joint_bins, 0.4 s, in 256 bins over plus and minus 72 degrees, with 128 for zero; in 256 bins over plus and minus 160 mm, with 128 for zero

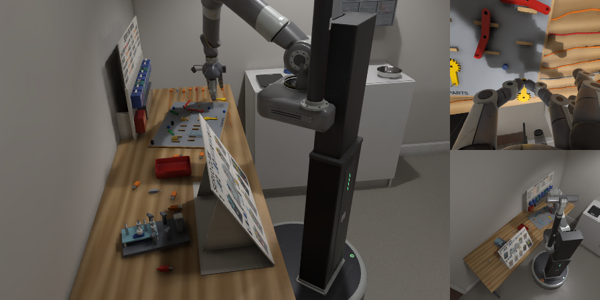R joints -13 49 -38 103 30 45 0, 600 -168 924, 5 -7 -100, 53 -85 8, 0, tips 0 -14 175, 30 100 174, 0 9 177, -30 107 171. Torso joints 850. Base. Camera -486 1220 1611, 52 -70 -50, -81 -58 -4

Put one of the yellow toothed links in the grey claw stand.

121 120 132 141 127 119 122 0 128 128 128 128 126 129 128 128 128 128 128 128 128 128 128 128
